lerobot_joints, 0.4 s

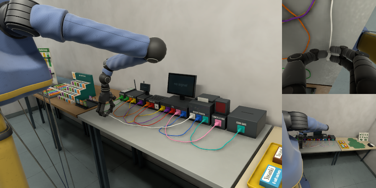R joints 63 48 -97 124 -71 -26 -19, 485 -173 38, -3 11 -99, -100 0 3, 4, tips 0 -15 158, 15 11 159, -15 13 160. Torso joints 884. Base. Camera -368 -1119 570, 77 57 -31, 57 -82 -9
{"j1.pos": 63.3, "j2.pos": 47.7, "j3.pos": -96.7, "j4.pos": 124.1, "j5.pos": -71.1, "j6.pos": -26.0, "j7.pos": -18.8, "grip.pos": 3, "thumb_x.pos": 0.0, "thumb_y.pos": -14.7, "thumb_z.pos": 158.2, "index_x.pos": 15.2, "index_y.pos": 10.7, "index_z.pos": 158.6, "middle_x.pos": -15.2, "middle_y.pos": 12.7, "middle_z.pos": 159.9, "t1.pos": 883.5, "forward.pos": 0.0, "left.pos": 0.0, "turn_left.pos": 0.0}

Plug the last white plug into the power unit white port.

{"j1.pos": 65.3, "j2.pos": 55.2, "j3.pos": -93.8, "j4.pos": 124.4, "j5.pos": -70.6, "j6.pos": -23.8, "j7.pos": -1.0, "grip.pos": 0, "thumb_x.pos": 0.0, "thumb_y.pos": 3.8, "thumb_z.pos": 145.8, "index_x.pos": 15.2, "index_y.pos": -3.1, "index_z.pos": 151.2, "middle_x.pos": -15.2, "middle_y.pos": -5.4, "middle_z.pos": 149.8, "t1.pos": 883.0, "forward.pos": 0.0, "left.pos": 0.0, "turn_left.pos": 0.0}
